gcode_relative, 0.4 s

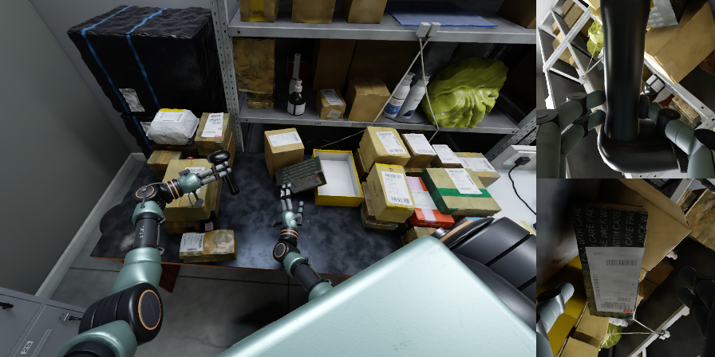R 517 -341 861, 81 -59 1, 31 45 84, 109, tips 0 -64 146, 12 63 147, -12 63 147. L 620 -109 1038, 17 -98 -6, 74 17 -65, 41, tips 0 30 146, 12 -28 147, -12 -28 147. Camera 122 -34 1571, 57 -28 -77, -44 -90 0

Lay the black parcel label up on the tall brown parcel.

T1 G91 G1 X-4.0 Y-15.0 Z-12.4 A3.1 B-0.3 C-12.6 S109.6
T2 G91 G1 X0.0 Y0.0 Z0.0 A0.0 B0.0 C0.0 S25.3
